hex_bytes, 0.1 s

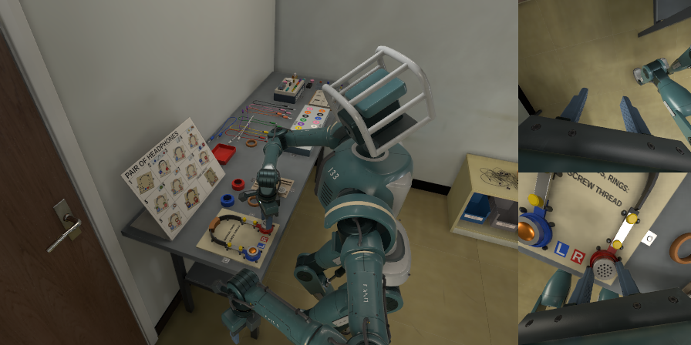R 24 904 841, -1 100 0, -33 0 94, 39. L -40 883 429, -1 100 0, 74 1 67, 57. Base. Camera 950, 0 62 78, 100 0 0

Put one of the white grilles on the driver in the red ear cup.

8038008078057F48018BB8008008008008008007B7800800800
